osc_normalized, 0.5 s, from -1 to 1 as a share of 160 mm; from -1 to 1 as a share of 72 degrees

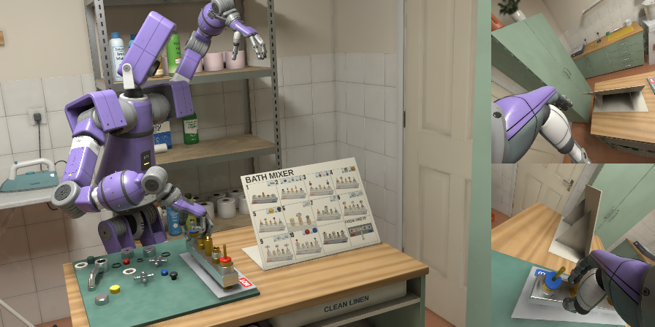R 449 -233 104, 0 1 -100, 78 62 0, 32, tips 15 25 124, 24 69 125, 8 74 126, -10 41 66. L 346 279 617, 0 0 -100, -100 0 0, 96, tips 15 12 123, 21 -106 124, 4 -106 125, -13 -107 122. Base. Camera 1443 -1408 704, -54 81 -24, 84 54 -7

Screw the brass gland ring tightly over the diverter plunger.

[0.237, 0.016, -0.004, 0.000, 0.000, 0.000, 0.39, -0.002, -0.008, -0.001, 0.000, 0.000, 0.000, 0.001, -0.007, 0.003, 0.000, 0.000, 0.000, 0.000, 0.000, 0.000, 0.000, 0.000, 0.000, -1.00, 0.000, 0.000, 0.000, 0.000, 0.000, 0.000, 0.000, 0.000, 0.000, 0.000, 0.000, 0.000, -0.001, -0.002, 0.000]
